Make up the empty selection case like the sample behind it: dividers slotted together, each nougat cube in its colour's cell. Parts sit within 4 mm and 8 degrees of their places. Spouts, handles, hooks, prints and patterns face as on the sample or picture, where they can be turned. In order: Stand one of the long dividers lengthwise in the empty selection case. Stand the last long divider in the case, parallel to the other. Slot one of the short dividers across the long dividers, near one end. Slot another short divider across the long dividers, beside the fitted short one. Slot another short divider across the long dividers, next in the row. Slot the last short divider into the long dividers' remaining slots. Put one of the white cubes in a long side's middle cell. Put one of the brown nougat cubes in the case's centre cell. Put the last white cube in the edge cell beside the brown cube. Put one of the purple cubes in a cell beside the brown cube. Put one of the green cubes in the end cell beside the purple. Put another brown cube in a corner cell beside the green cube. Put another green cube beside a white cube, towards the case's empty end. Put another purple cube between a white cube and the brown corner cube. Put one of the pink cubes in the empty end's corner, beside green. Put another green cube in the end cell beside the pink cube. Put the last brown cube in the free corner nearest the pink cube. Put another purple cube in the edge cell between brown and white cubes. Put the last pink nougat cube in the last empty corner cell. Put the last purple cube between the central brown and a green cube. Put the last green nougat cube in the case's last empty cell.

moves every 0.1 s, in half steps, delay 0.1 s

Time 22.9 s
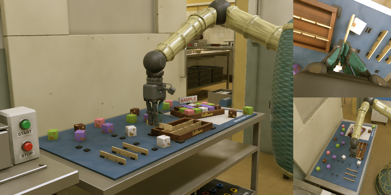C511 R509583562499600500433499425003e587475639

R583500594e606502566
R583500594e610506561
R584502593e613510556
R580506588e608514549
R569512578501502498500e596518540
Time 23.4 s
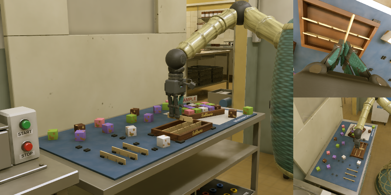C511 R531582588499600499433499425003e617476657

R550518559e567518527
R532524538e538518518
R514520516
R504514505
R500506500
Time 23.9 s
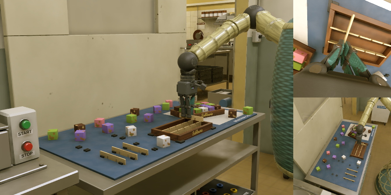C511 R543587602500600500433500426003e634481665

hold
R500500500
hold
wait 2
R500500500504498505500
R502502501507498508500
